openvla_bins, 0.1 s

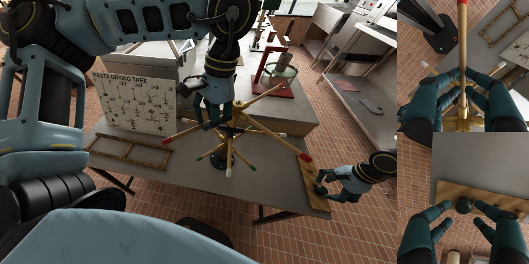R 491 211 498, 0 63 78, -2 -78 63, 39, tips 19 -28 131, 19 28 131, -19 28 131, -19 -28 131. L 28 -29 354, -9 67 74, -55 -65 52, 5, tips 18 10 130, 19 -11 131, -19 -11 131, -19 11 130. Base. Camera 1368, 0 -63 -78

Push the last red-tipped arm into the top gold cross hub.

128 128 128 128 128 128 90 128 128 128 128 128 128 128 128 128 128 128 128 129 127 129 128 128 128 0 128 128 128 128 128 128 128 128 128 128 128 128 128 128 128
